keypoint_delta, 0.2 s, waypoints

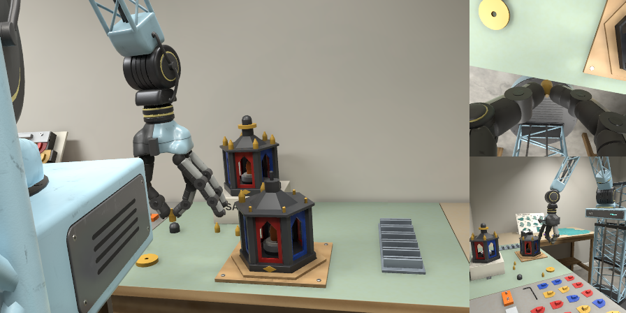R -151 270 870, 2 100 1, 99 -2 -12, 4, tips 0 -16 175, 30 99 175, 0 12 177, -30 102 173. Camera 423, -2 20 98, 100 8 0

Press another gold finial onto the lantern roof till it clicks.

R539475497505499501494499496t500507497i500497501m500488495r500496501
